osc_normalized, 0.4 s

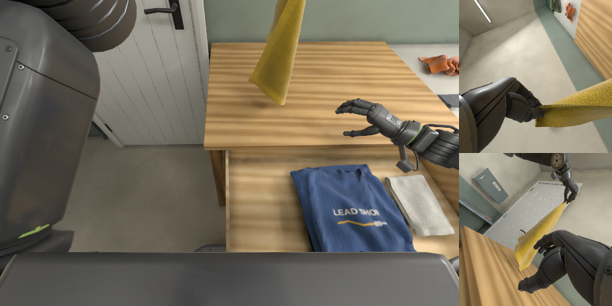R 465 -326 261, 49 55 -67, 45 50 74, 63, tips 12 1 105, 18 77 105, 4 77 105, -11 78 102, -23 76 91. L 653 -165 606, 91 23 -34, -33 91 -25, 0, tips 12 -33 105, 17 -43 106, 4 -41 106, -11 -38 102, -23 -40 92. Base. Head 0 57. Camera 123 -3 636, 54 0 -84, 0 -100 0

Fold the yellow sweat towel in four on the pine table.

[0.000, 0.000, 0.000, 0.000, 0.000, 0.000, -0.57, 0.000, 0.000, 0.000, 0.000, 0.000, 0.000, 0.000, 0.000, 0.000, 0.000, 0.000, 0.000, 0.000, 0.000, 0.000, -0.058, -0.015, -0.006, 0.000, 0.000, 0.000, 1.00, 0.000, 0.000, 0.000, 0.000, 0.000, 0.000, 0.000, 0.000, 0.000, 0.000, 0.000, 0.000, 0.000, 0.000, 0.000, 0.000, 0.000, 0.000, 0.000, 0.000]
